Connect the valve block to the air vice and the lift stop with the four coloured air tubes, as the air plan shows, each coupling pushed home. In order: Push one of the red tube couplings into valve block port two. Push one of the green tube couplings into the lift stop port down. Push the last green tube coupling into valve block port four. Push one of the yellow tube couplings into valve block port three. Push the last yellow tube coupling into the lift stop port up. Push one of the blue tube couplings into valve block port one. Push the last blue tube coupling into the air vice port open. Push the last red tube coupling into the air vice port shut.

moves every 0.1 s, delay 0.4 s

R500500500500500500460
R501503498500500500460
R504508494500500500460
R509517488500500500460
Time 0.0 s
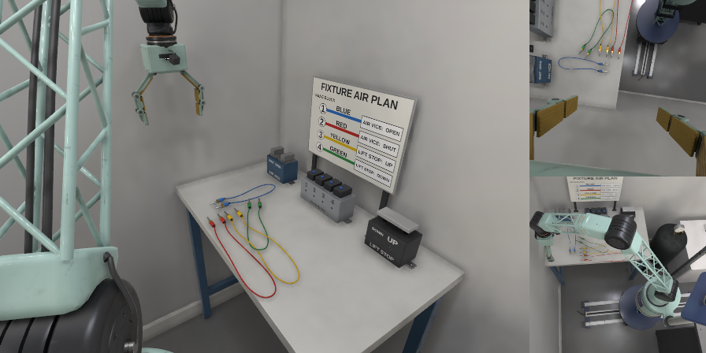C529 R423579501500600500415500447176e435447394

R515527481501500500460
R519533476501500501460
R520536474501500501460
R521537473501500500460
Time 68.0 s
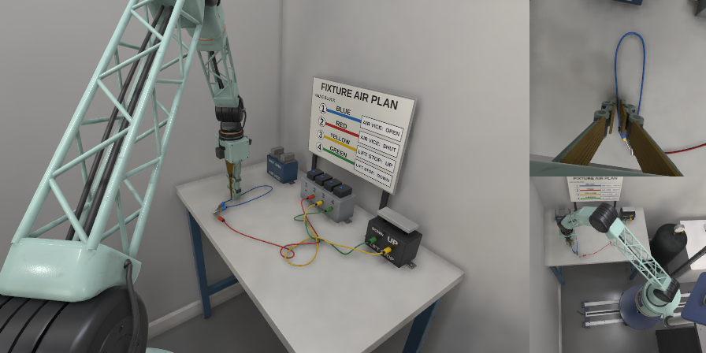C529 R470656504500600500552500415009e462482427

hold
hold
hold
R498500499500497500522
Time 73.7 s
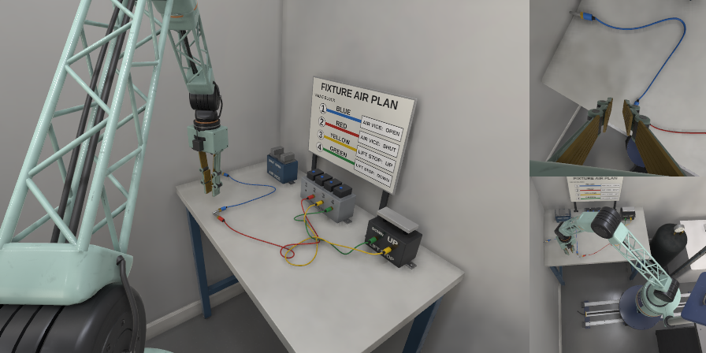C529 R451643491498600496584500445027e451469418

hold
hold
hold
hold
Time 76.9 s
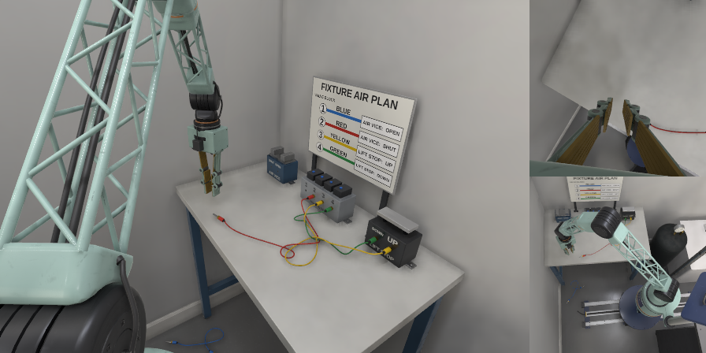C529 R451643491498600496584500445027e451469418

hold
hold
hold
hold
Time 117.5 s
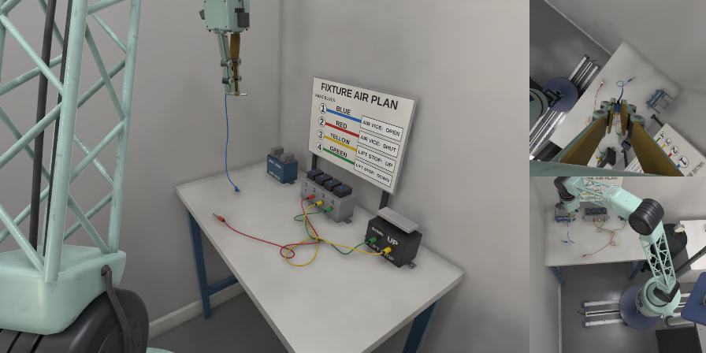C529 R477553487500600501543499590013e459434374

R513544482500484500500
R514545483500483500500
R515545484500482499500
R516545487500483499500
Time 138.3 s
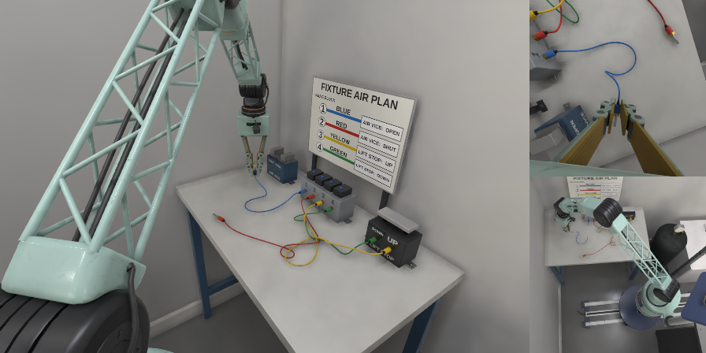C529 R492638520500600502401500511013e473483426

R504501506500528500500
R506503506500526500500
R510506508501522500500
R513510510501518500500
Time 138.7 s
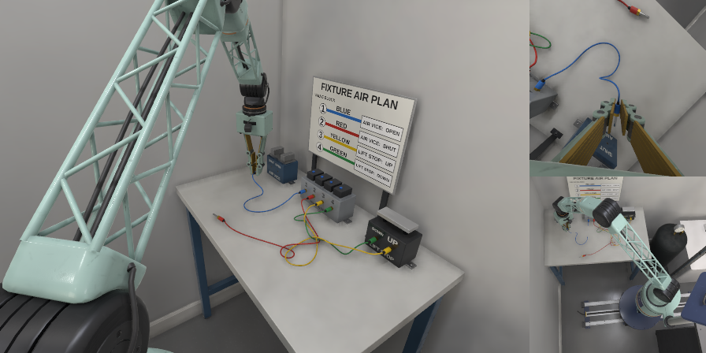C529 R493638522501600501415500553013e473485427

R514513510500514500500
R514512509500510500500
R511509507501506499500
R507507505502503499500
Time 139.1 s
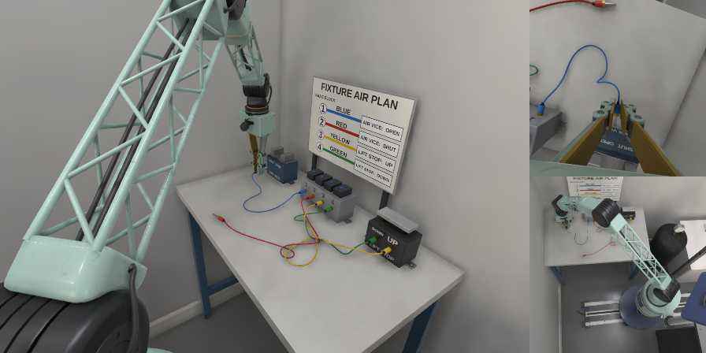C529 R497641526501600501438500578013e476489430

R503502502
hold
R500500500500500500500
hold
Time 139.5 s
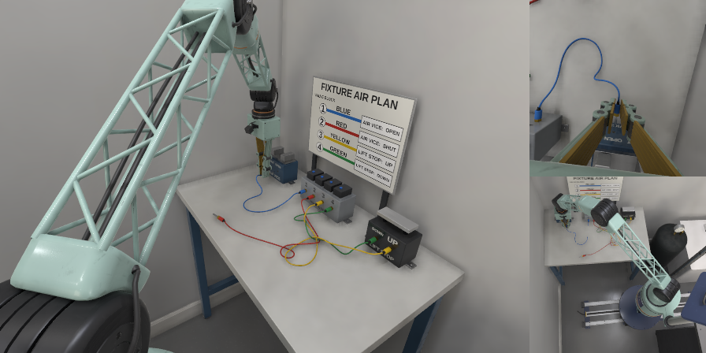C529 R502645529501600500447500585013e479495433

R500500500
hold
hold
hold
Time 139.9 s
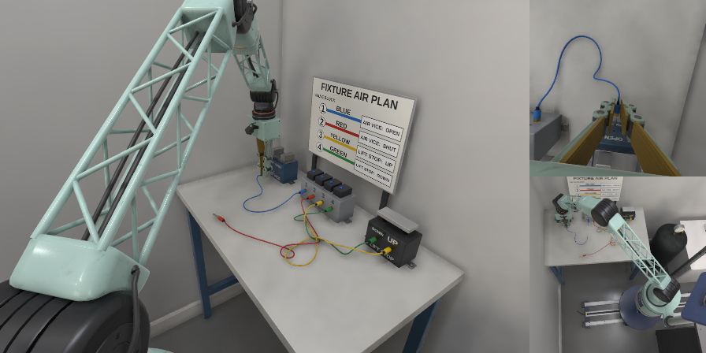C529 R502645529501600501447500585013e479495432

R501500501499501500500
R503500502
R504501503
R505501503
R505501503
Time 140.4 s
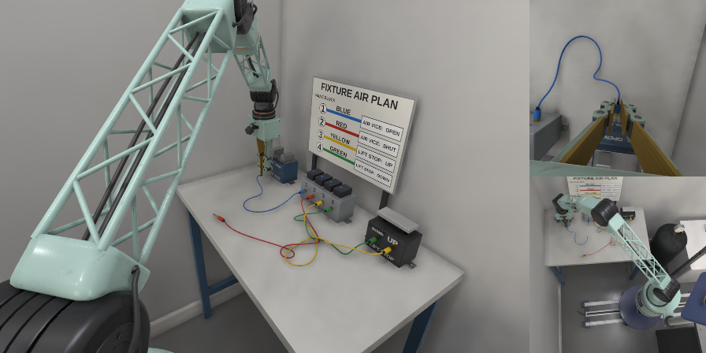C529 R502645529501600501447500585013e479495433

R505500503
R505500503
R505500503
R505500503
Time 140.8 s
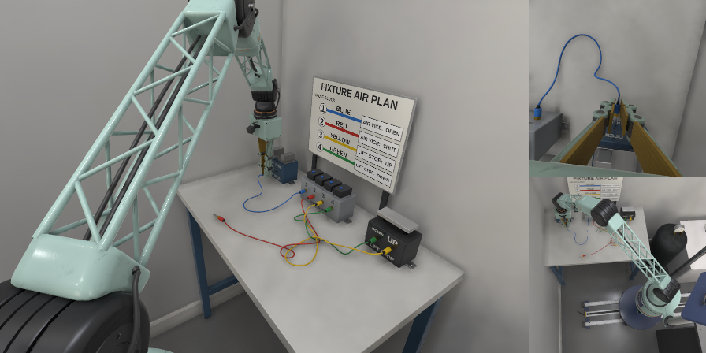C529 R504645530501600500447501585013e480497433

R505500503
R506500503
R506500504
R506500504
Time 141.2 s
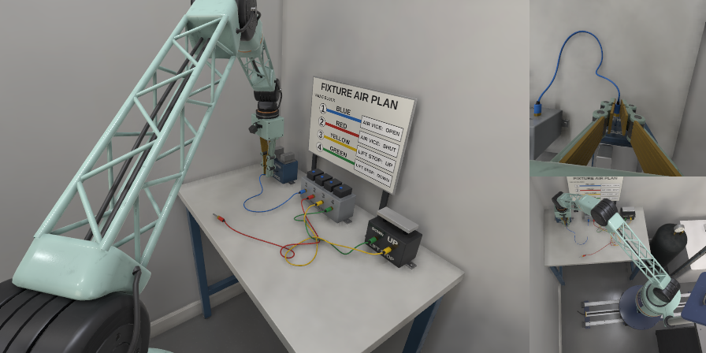C529 R506645531501600500447500585013e481498434

R506500504
R506500503
R506500504
R507500505
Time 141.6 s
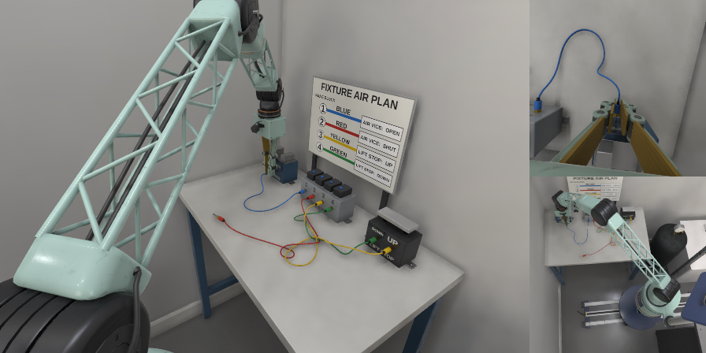C529 R508645532501600500448501585013e482500435

R508500506
R508500505
R508500505
R508500505
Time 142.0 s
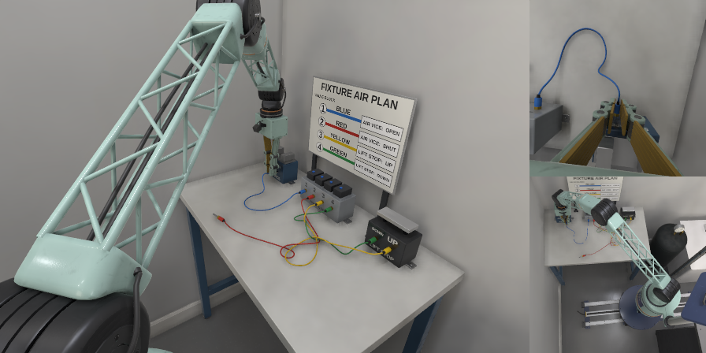C529 R509645533500600499447501585013e483501435

R509500506
hold
R500500500500500500500
R500500499501500499500
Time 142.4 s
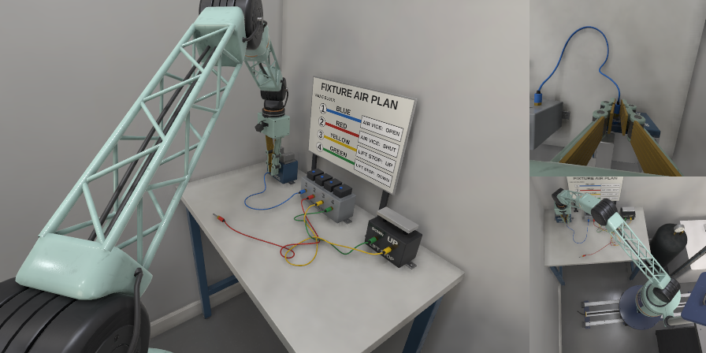C529 R511645534500600499447501585013e484503436

hold
hold
hold
R501500500500501499500
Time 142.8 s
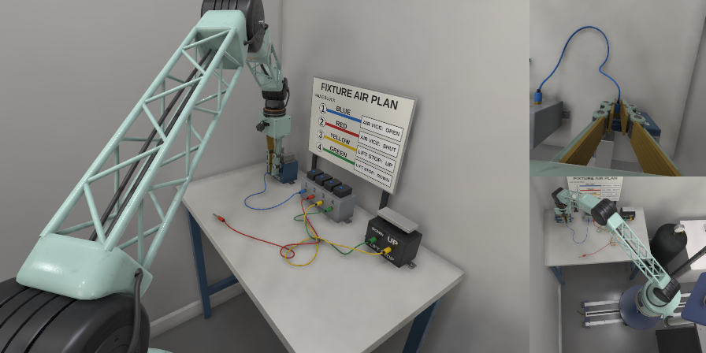C529 R511645535499600499447501585013e485503436

R500500500500500500500
hold
hold
hold
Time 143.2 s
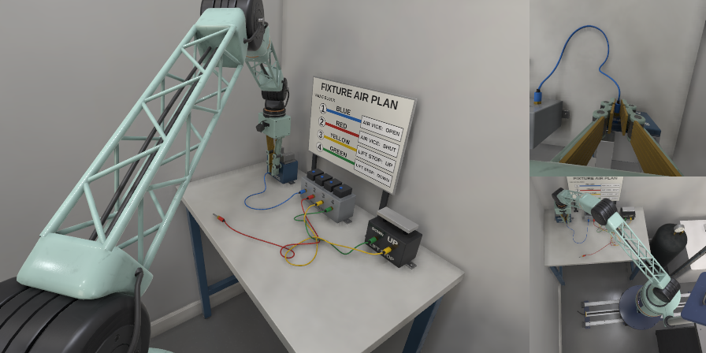C529 R511645535500600499447500585012e484503436

R500500500501501499515
R500499499501501499514
R499496499
R497493499
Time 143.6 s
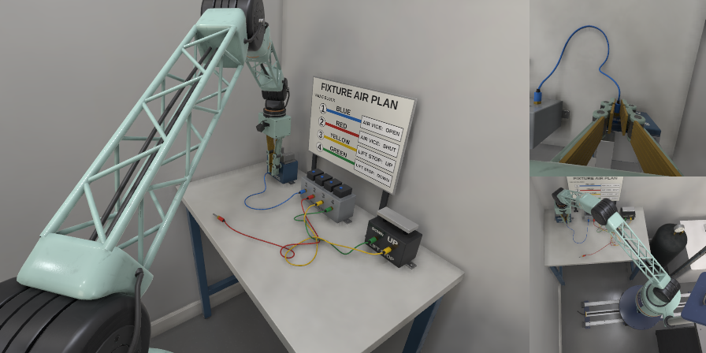C529 R511645535500600499447500585012e485503436

R493488496
R488484492
R483482486500497500500
R479482481500492500500
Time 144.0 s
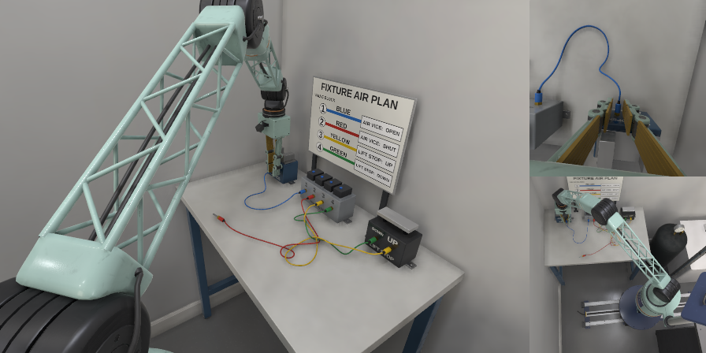C529 R511644534501600500448500585027e484501435

R477486474500486500500
R476491470500481500500
R477496467499476500500
R478499465499473500500
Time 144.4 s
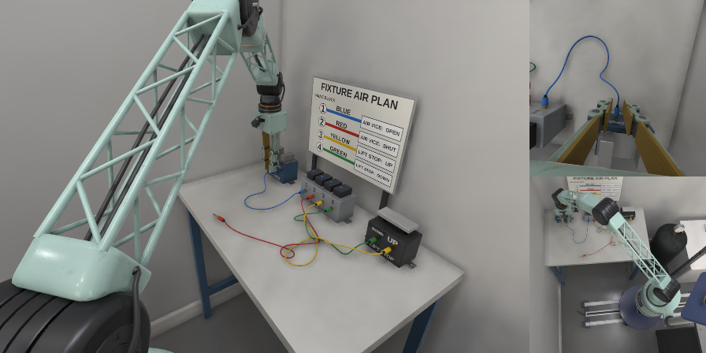C529 R505638530501600501445500583027e479491430

R480500464499471500500
R480500463499471500500
R480501464499471500500
R479501464499471500500
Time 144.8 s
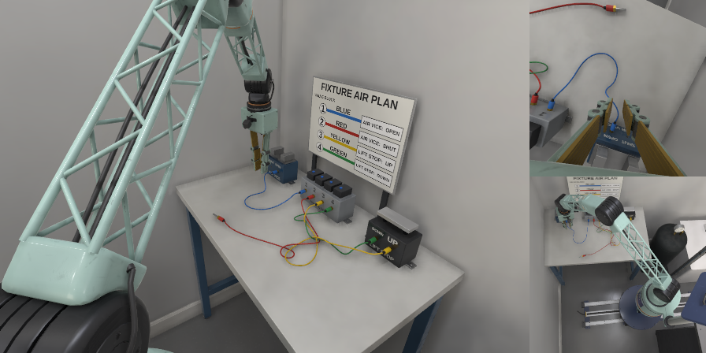C529 R495635517501600503422499563027e473477422

R479501465498471500500
R479501465498471500500
R480501465499471501500
R480501463499472501500
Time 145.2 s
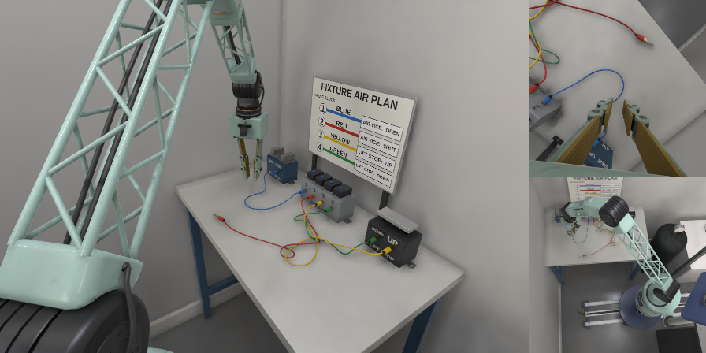C529 R486635502501600505403500524027e469467414

R480502464499472501500
R480504465498473501500
R481507467498475501500
R483510470498478501500
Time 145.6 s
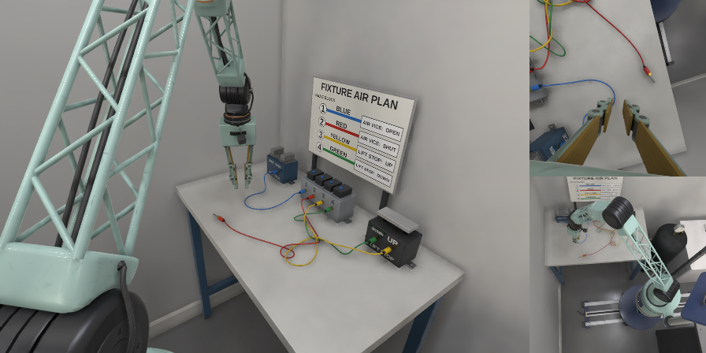C529 R477635487500600506402501481027e465459407

R485512474499482501500
R488512479499486501500
R492510485498490501500
R495507491498494500500
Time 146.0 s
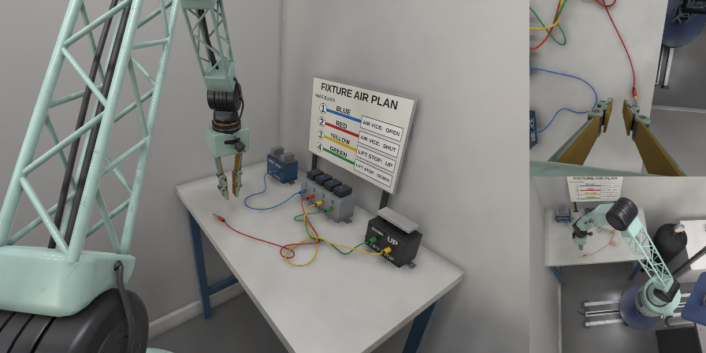C529 R469638472498600505417501445027e461455403

hold
R499500499
hold
hold
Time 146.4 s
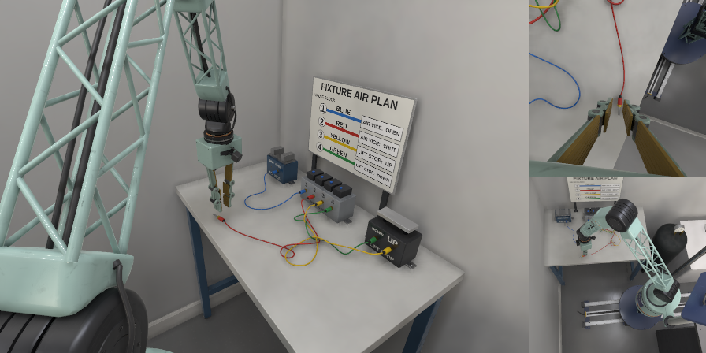C529 R464642464497600504429500430027e460455403

hold
R500506500500499500500
R500511501
R500518501500498500500
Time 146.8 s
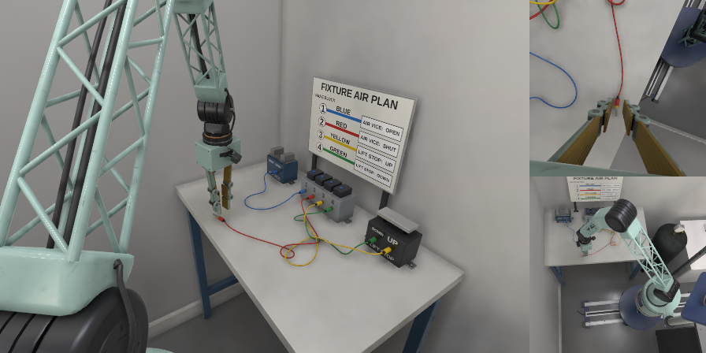C529 R464643464497600503429500429027e460455404

R500521500500497500500
R500521500
R500518500
R500512500
